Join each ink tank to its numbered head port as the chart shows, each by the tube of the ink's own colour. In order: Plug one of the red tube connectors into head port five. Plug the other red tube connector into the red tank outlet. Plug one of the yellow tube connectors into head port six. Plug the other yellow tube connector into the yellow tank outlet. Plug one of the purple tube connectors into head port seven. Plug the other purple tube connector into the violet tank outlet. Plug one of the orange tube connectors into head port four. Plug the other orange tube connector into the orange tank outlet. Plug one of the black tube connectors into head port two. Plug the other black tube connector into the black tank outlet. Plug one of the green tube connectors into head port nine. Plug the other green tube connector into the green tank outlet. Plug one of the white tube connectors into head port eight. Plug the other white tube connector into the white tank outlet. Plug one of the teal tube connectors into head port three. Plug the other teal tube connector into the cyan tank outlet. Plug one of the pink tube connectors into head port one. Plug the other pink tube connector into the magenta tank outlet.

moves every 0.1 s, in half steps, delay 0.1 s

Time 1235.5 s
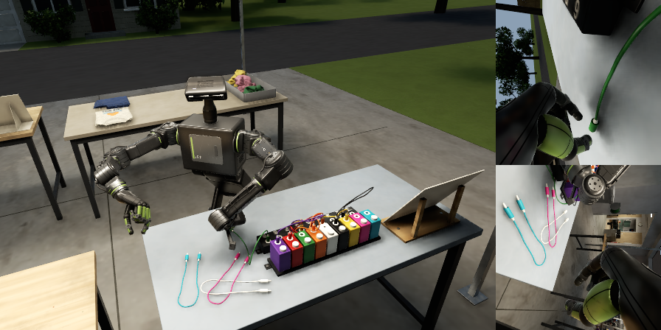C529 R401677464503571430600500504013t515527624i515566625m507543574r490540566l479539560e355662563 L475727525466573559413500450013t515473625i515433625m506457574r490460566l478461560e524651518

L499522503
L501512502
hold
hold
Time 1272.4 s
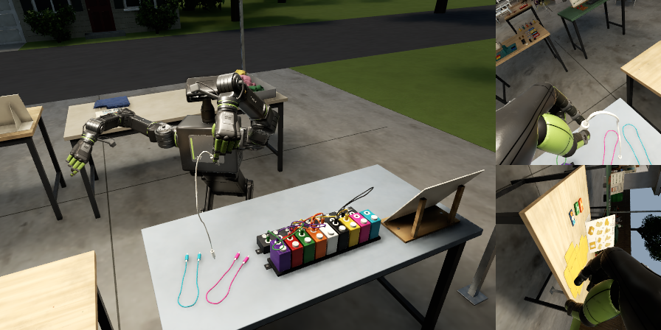C529 R303675565434571475535499406013t515527624i515566625m507543574r490540566l479539560e332656670 L472615466473596495481500598002t515466624i516443626m506455564r490457557l479459552e514617542

hold
hold
hold
hold
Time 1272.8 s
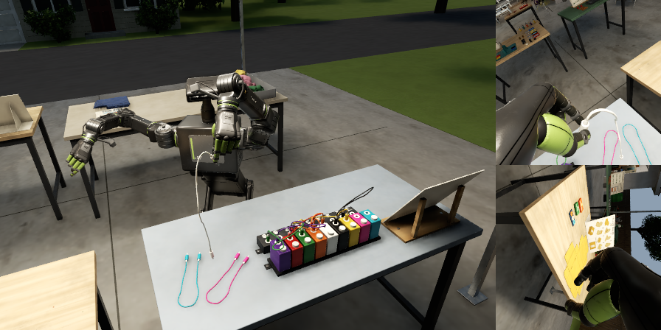C529 R303675565434571475535499406013t515527624i515566625m507543574r490540566l479539560e332656670 L472615466473596495481500598002t516466624i516442626m506455564r490457557l479459552e514617542

hold
hold
L500498528500500504500
L494498558499500509500
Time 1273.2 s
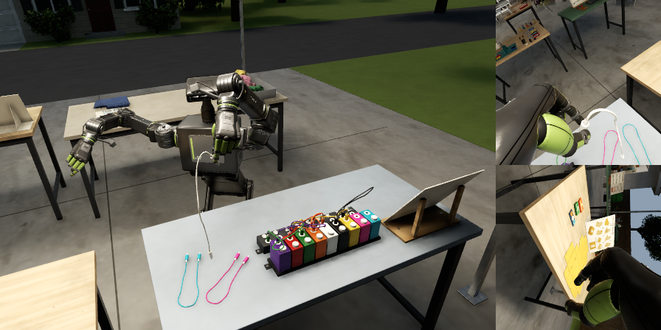C529 R302675565434571475535499406013t515527624i515566625m507543574r490540566l479539560e332656670 L472615467473596495481500598002t516466624i516442626m506455564r490457557l479459552e514617542

L493498584497500510500t500493498i501508497
L491498600498500511500t500491498i501509497m500500499r500500499e571510518
L489500607498500511500t501490497i502511496l500500499e564506523
L487500607500500513500t501488496i502512496e553506523
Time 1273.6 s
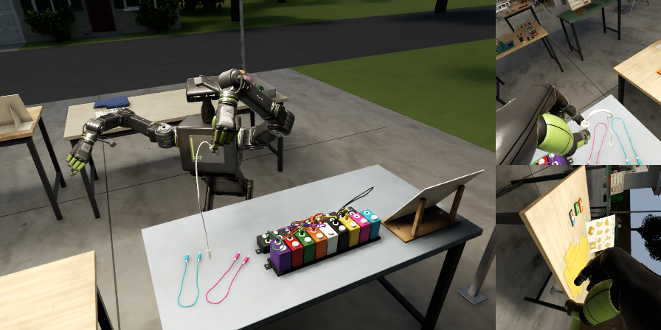C529 R303675565434571475535500406013t515527624i515566625m507543574r490540566l479539560e332656670 L469615485465593492480501598002t516465624i516443626m506455564r490457557l479459552e529620544

L485498606500502513500t501486495i502514495m500500499r500500499
L483500603499504513500t501485495i502515494
L477500598499510515500t501486495i503515494
L471500588500518517500
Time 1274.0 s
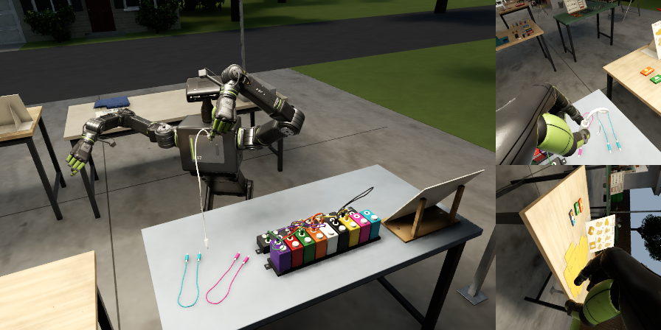C529 R302675565434571475535499406013t515527624i515566625m507543574r490540566l479539560e332656670 L465615508456589491482501598001t516465624i516443625m507455563r490457556l478459551e539621549

L464500558500528517500
L462500529499534515500
L460500507501534515500e499520485
L461500498503536514500t501488496i501513495
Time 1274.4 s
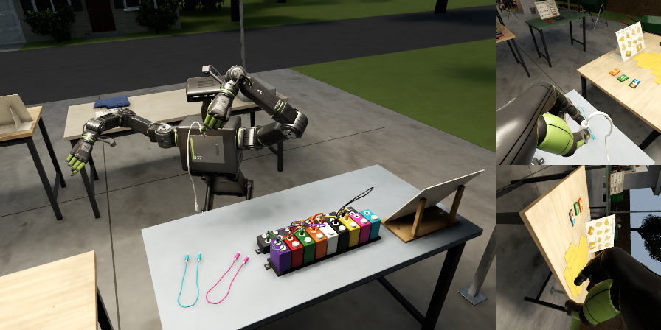C529 R303675565434571475535499406013t515527624i515566625m507543574r490540566l479539560e332656670 L456614519445584501503501600001t516465624i517443625m507455563r490457556l478459551e542625548

L462500495503536514500t502486496i502514495
L464500494503534514500t502488496i502512495
L470500494502528512500t501492498i501508498l500499500
L477500496502522510500t501494498i500506498
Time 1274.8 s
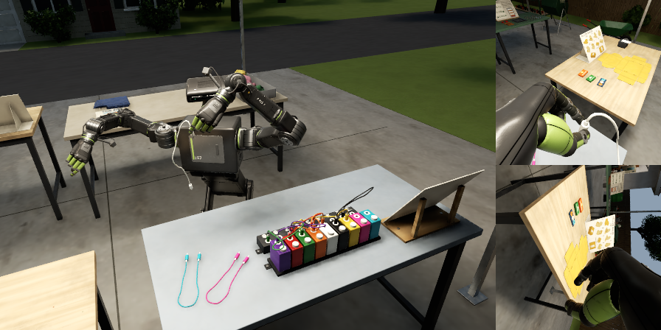C529 R303675565434571475535499406013t515527624i515566625m507543574r490540566l479539560e332656670 L447615519440578518528500596001t515465624i517443625m507455563r490457556l478459551e539630544

L489500498502512506500m500500501l500500501
Lr500500501
L503498501
hold
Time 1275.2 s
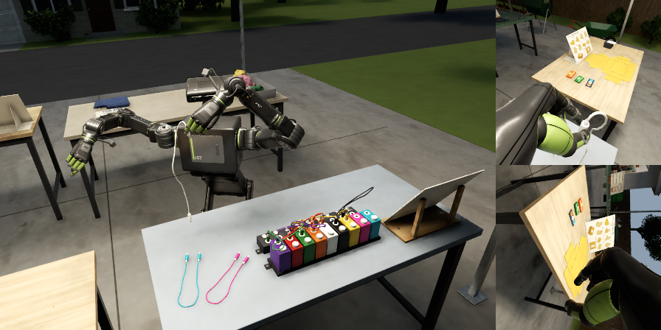C529 R302675565434571475535499406013t515527624i515566625m507543574r490540566l479539560e332656670 L444615519439576523535500594002t515465624i516442626m507455564r490457557l478458552e537632541

hold
hold
L504500499
L506500498
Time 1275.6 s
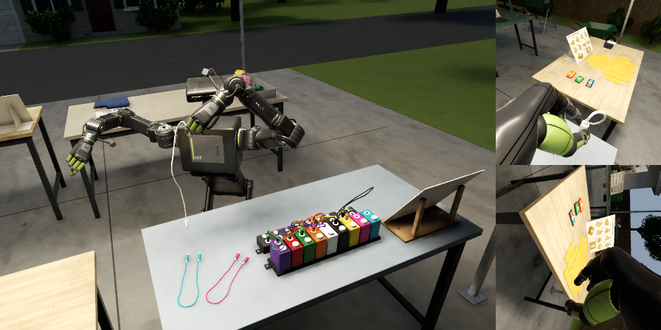C529 R303675565434571475535499406013t515527624i515566625m507543574r490540566l479539560e332656670 L444615519439576523535500594002t515465624i516442626m507455564r490457557l478458552e537632541

hold
L504500499
hold
hold
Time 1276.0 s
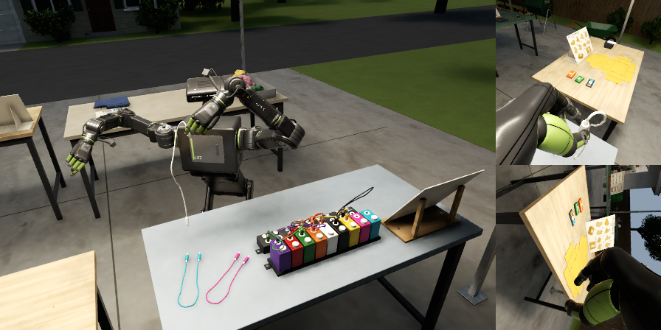C529 R303675565434571475535499406013t515527624i515566625m507543574r490540566l479539560e332656670 L445615519439576523535500594002t515465624i516442626m507455564r490457557l478458552e538632541

hold
hold
hold
hold
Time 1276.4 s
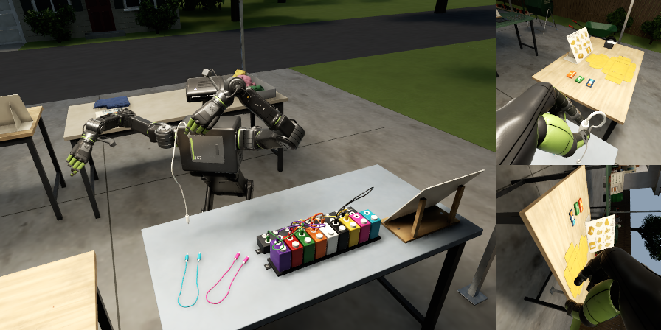C529 R303675565434571475535499406013t515527624i515566625m507543574r490540566l479539560e332656670 L445615519439576523535500594002t515465624i516442626m507455564r490457557l478458552e538632541

hold
hold
hold
hold
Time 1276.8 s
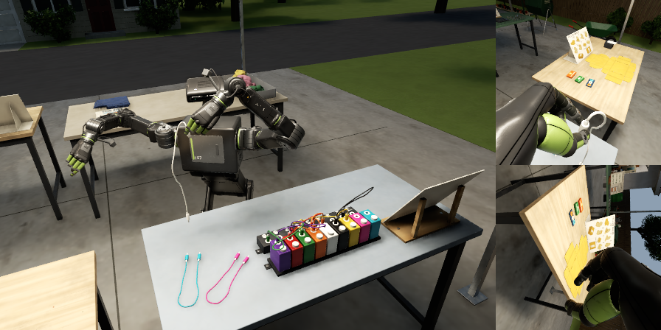C529 R303675565434571475535499406013t515527624i515566625m507543574r490540566l479539560e332656670 L445615519439576523535500594002t515465624i516442626m507455564r490457557l478458552e538632541

B500500502
B498501511
B496503524
B494504538
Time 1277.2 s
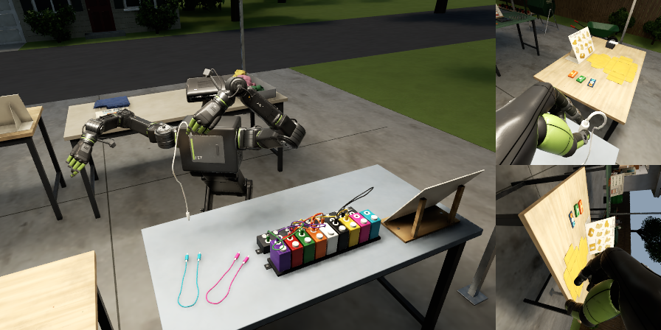C529 R304675562435571473537499407013t515527624i515566625m507543574r490540566l479539560e331656669 L447615519438576522533500594002t515465624i516442626m507455564r490457557l478458552e539632542

B492505551
B491507561
B490508568
R503498501 B489507571
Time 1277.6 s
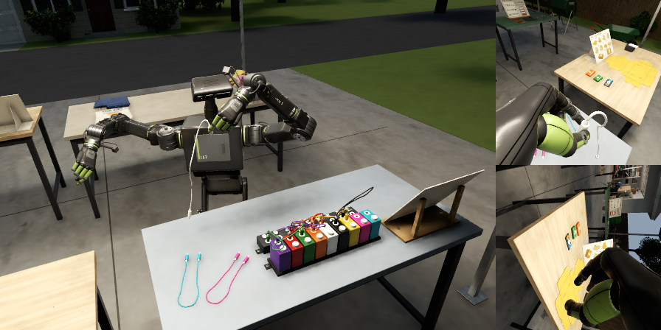C529 R319675542440571463552499415013t515527624i515566625m507543574r490540566l479539560e329656654 L468615523436576511517500598002t515465624i516442626m507455564r490457557l478458552e553633559

B488507573
B489507570
B490507566
B491506558
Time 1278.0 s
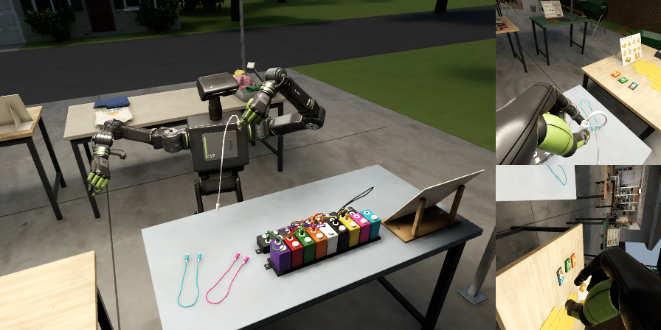C529 R347675518451571450571499429013t515527624i515566625m507543574r490540566l479539560e330656626 L495615535435576496493500600002t515465624i516442626m507455564r490457557l478458552e571632594

B493505547
B495504535
B497502521
hold
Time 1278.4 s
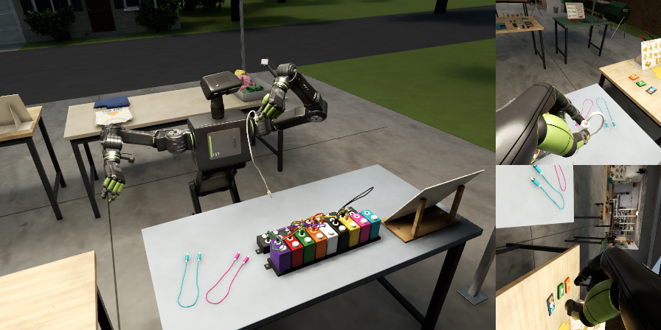C529 R361675510456571445578500437013t515527624i515566625m507543574r490540566l479539560e332656616 L507615542436576488482500598002t515465624i516442626m507455564r490457557l478458552e575632608

hold
hold
hold
hold
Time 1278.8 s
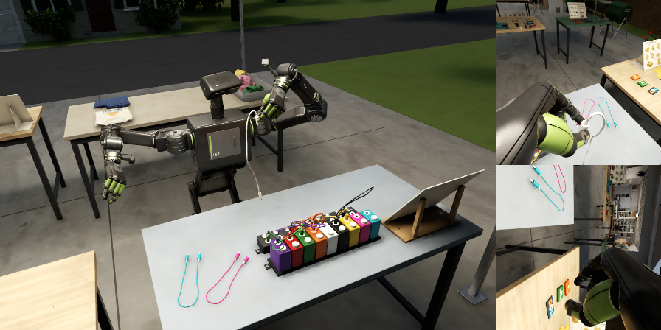C529 R361675509457571444578499438013t515527624i515566625m507543574r490540566l479539560e332656615 L507615542436576488482500598002t515465624i516442626m507455564r490457557l478458552e575632610

hold
hold
hold
hold
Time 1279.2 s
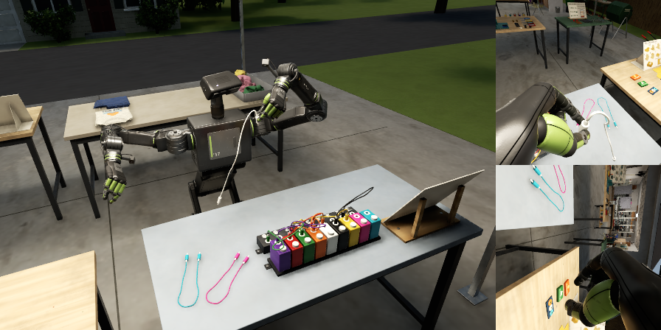C529 R362675509456571444578499438013t515527624i515566625m507543574r490540566l479539560e332656615 L507615543436576488482500598002t515465624i516442626m507455564r490457557l478458552e575632610

hold
hold
hold
hold
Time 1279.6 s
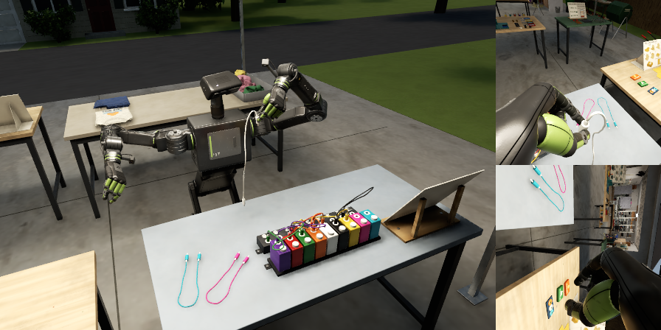C529 R361675509457571444578499438013t515527624i515566625m507543574r490540566l479539560e332656615 L507615542436576488482500598002t515465624i516442626m507455564r490457557l478458552e575632610

hold
hold
hold
L475498490
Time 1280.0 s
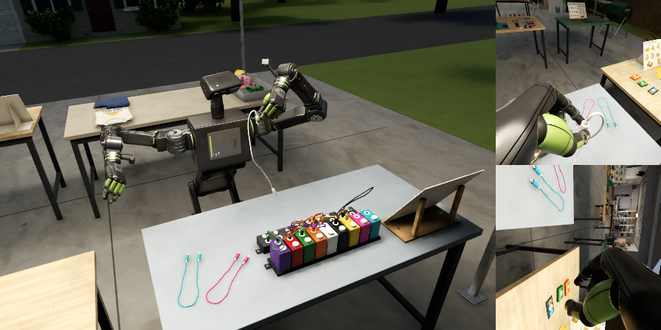C529 R362675509457571444578499438013t515527624i515566625m507543574r490540566l479539560e332656615 L507615543436576488482500598002t515465624i516442626m507455564r490457557l478458552e575632610

L443498479
L420498470
L408498466
L403500464
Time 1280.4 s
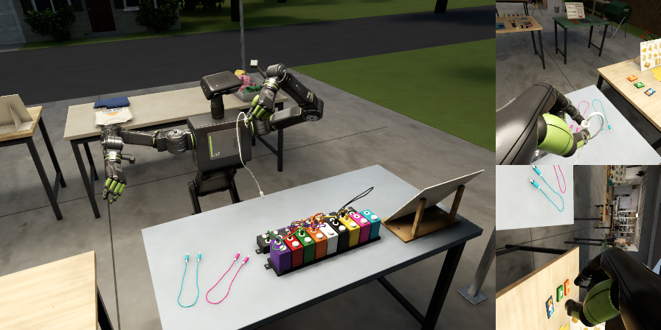C529 R362675509456571444578499438013t515527624i515566625m507543574r490540566l479539560e332656615 L494615537436576489482500598002t515465624i516442626m507455564r490457557l478458552e569629604

L405498463e436470460
L408498466498498501500t501492498i501509497l501500500
L408498466t501491497i501510496r500500499
L406496465t502489497i502512496m500500499l500500499
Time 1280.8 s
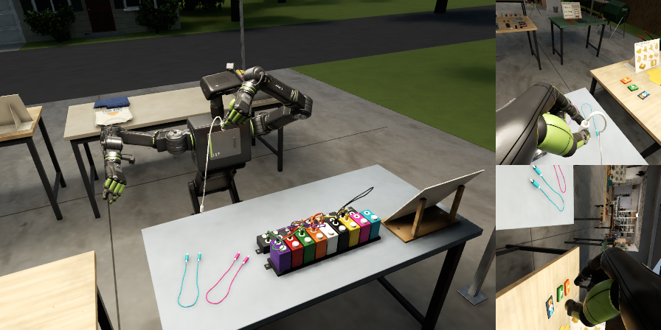C529 R362675509456571444578500438013t515527624i515566625m507543574r490540566l479539560e332657615 L472615529436576488482500598002t515465624i516442626m507455564r490457557l478458552e555623594

L406498465501498502500t502490497i502509497
L406498465t502489497i502511497
L407498464t502488496i502513495e409478479
L406502465t502486495i502515494e406470495
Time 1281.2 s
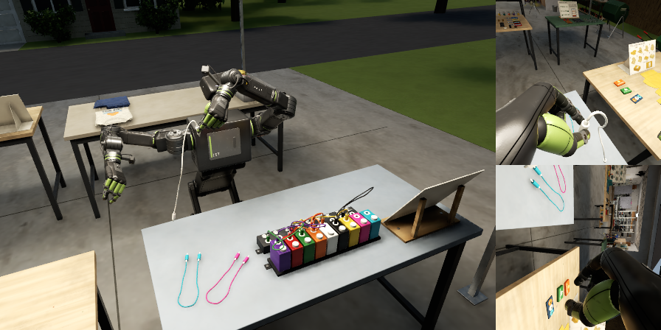C529 R361675509456571445578500438013t515527624i515566625m507543574r490540566l479539560e332657615 L451615521436576488481499598001t516465624i516443626m507455563r490457556l478458551e537619586

L406508467e406468506
L418530471t501485495e422476508
L435554475498498501500e446488505
L466578485e486504497
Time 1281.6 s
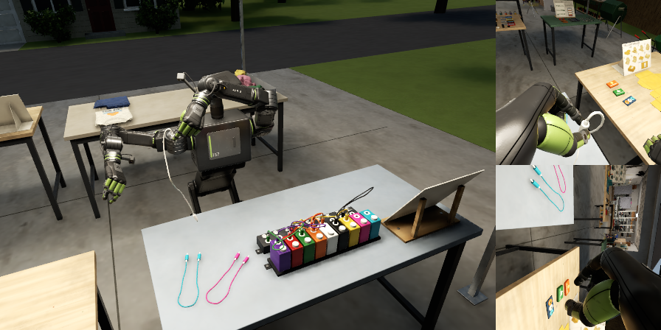C529 R361675509457571444578499438013t515527624i515566625m507543574r490540566l479539560e332656615 L430622513436576488481500598001t515465624i516443625m507455563r490457556l478458551e515613586

R508498499501498502500 L492596495e517514489
R533498490501488502500 L513602501e534524483
R557498481500478500500 L522600507500496500500t502490497i502510497r500499499e539526485
R574498474500470500500 L534596511500494500500t501494498i501506498
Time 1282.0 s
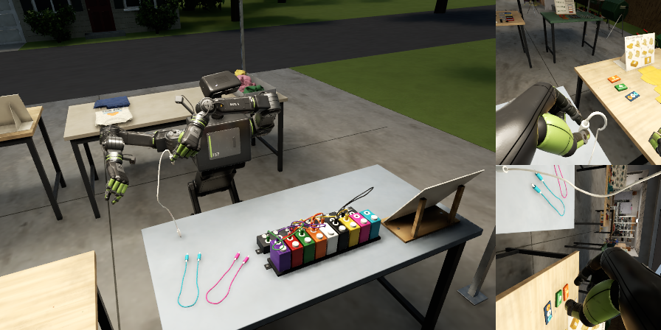C529 R366675508460571442582500443013t515527624i515566625m507543574r490540566l479539560e332656613 L430641513436576487480500598001t515465624i516443625m507455563r490457556l478458551e520616585

R581498471500466500500 L549588516500492500500m500500501r499500500e554528490
R584498473500466500500 L563576521500488500500r500501501l501500501e561528496
R586498472500466500500 L573568524500486500500e559516508
R586498472500464500500 L578562526502486499500e557508515
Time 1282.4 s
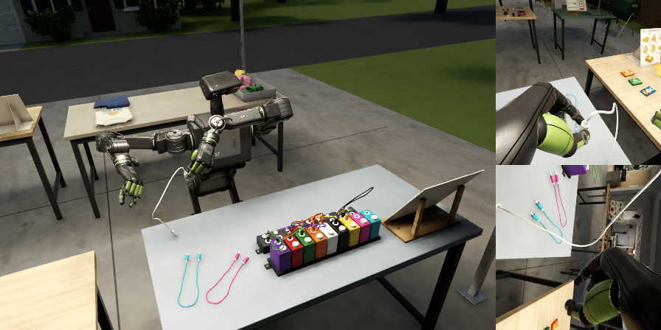C529 R384675501475571434594501465013t515527624i515566625m507543574r490540566l479539560e332658600 L441660516437575482473500596002t516466624i516442625m507455564r490457556l478458551e532621583

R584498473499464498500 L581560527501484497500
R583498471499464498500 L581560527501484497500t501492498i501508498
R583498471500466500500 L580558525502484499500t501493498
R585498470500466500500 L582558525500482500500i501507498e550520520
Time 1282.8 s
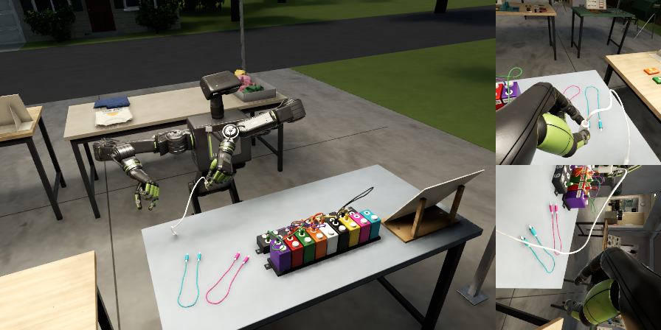C529 R403675494494571430600500491013t515527624i515566625m507543574r490540566l479539560e335661583 L458673522440576475462500592002t516465624i516442626m507455564r490457557l478458552e546624587

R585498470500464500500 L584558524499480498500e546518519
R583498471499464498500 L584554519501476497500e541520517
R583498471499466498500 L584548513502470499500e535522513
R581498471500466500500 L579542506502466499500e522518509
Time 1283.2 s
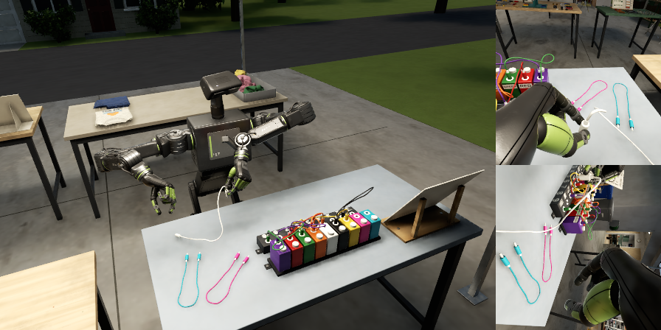C529 R422675487513571431598500518013t515527624i515566625m507543574r490540566l479539560e343664565 L477686525446576465446500584001t516465624i516443626m507455564r490457557l478458552e557629591

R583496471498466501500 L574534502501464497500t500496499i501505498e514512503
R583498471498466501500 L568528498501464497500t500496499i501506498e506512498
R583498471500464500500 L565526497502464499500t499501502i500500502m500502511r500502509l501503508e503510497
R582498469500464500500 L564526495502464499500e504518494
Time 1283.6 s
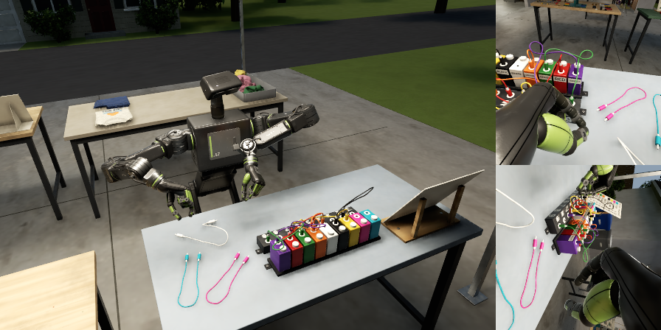C529 R441675480530571436590500544013t515527624i515566625m507543574r490540566l479539560e357667549 L493693525457577453426500567000t516460623i517449624m507455564r490458557l478459552e561632593

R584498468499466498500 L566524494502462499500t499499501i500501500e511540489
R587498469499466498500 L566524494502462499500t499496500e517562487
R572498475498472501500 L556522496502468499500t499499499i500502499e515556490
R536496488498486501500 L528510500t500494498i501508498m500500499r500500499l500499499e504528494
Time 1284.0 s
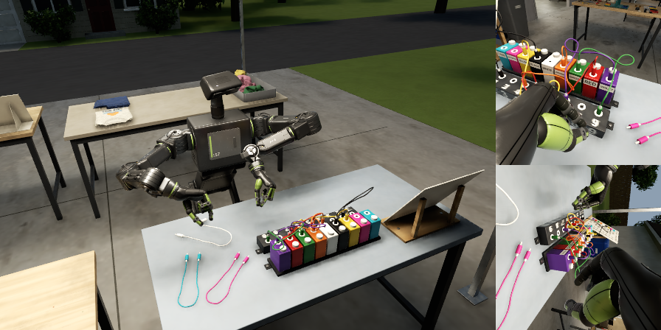C529 R460675472547571447575499566013t515527624i515566625m507543574r490540566l479539560e377668535 L508699522472578444410499544000t515460625i517448625m507457575r490459566l479461560e564641591

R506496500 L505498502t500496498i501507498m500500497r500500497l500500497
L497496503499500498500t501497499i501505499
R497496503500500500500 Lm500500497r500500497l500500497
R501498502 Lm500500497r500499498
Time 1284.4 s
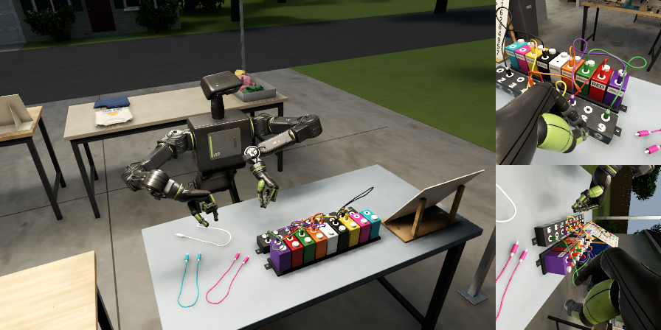C529 R462675472548570448573500568013t515527624i515566625m507543574r490540566l479539560e383667533 L510700522475578443409500541000t515461624i517449625m507457572r490459563l479461557e565644591

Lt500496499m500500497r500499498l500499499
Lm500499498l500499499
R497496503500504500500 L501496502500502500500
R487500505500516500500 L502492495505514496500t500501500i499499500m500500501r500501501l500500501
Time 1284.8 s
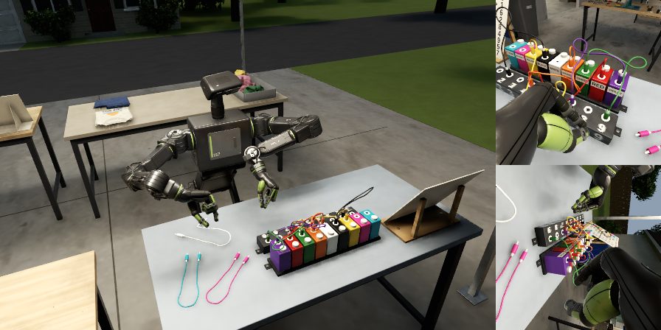C529 R462675471548571448573500568013t515527624i515566625m507543574r490540566l479539560e383667533 L510700522475578443409500541000t515461624i517450625m507456568r490459561l478460555e565644591

R478504508500528500500 L503486486511526494500t500507500i498490500m500500504r500501503
R474504510500534500500 L504484481514530492500t500511500i498482501m500500505r500501505l500500503
R472502511498536501500 L504484481515532490500t500510500i499486500m500500504
R472504511498536501500 L505486479513532489500
